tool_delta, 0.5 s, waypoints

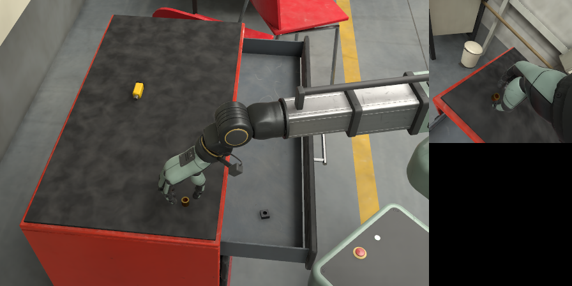R -69 893 630, 0 100 0, -99 0 -15, 36, tips 15 21 124, 21 72 126, 4 73 126, -12 74 122. Camera 1032, 0 75 66, 100 0 0

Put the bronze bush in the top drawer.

R500500516500500500491t500505500i500494500m500497500r500496500
